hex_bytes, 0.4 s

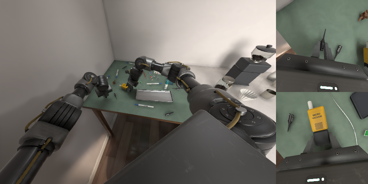R -71 573 579, -30 94 18, 51 0 86, 45. L -269 574 496, -22 93 31, 82 0 57, 14. Camera 1498, 0 73 68, 100 0 0

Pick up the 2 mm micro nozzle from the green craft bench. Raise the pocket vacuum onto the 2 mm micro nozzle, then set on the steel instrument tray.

8CC5B94988947FC971AD29528EC4CE6838066B3FEE
